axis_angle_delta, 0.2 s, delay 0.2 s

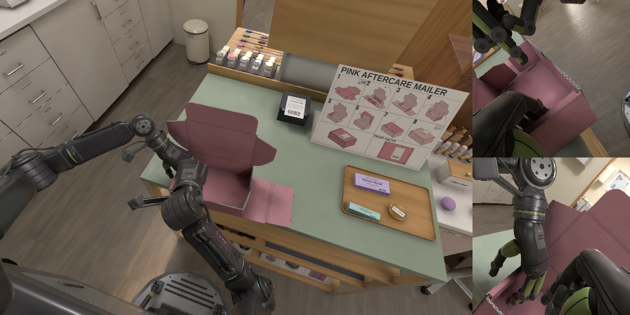R 411 29 976, 24 9 -97, 91 34 25, 0, tips 21 44 80, 18 48 125, 6 43 74, -10 40 66, -22 39 60. L 447 97 878, -10 -1 -99, 7 100 -2, 50, tips 15 -15 125, 21 -79 126, 4 -79 125, -13 -80 122, -28 -82 109. Base. Camera 146 -167 1580, 54 13 -83, 32 -95 5

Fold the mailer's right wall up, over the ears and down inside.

right position: 1.0 -10.9 -0.3; rotation: -0.32 0.65 0.68 14.8; thumb: 0.0 0.0 0.0; index: -0.1 0.0 0.0; middle: 0.0 0.0 0.0; ring: 0.0 0.0 0.0; little: 0.0 0.0 0.0
left position: 0.0 -0.1 2.6; rotation: 0.70 -0.70 -0.14 0.1; gripper: 7.3; thumb: 0.0 1.2 0.0; index: 0.0 -1.1 0.0; middle: 0.0 -1.1 0.0; ring: 0.0 -1.2 0.0; little: 0.1 -1.0 -0.1
base: 0.0 0.0 0.0
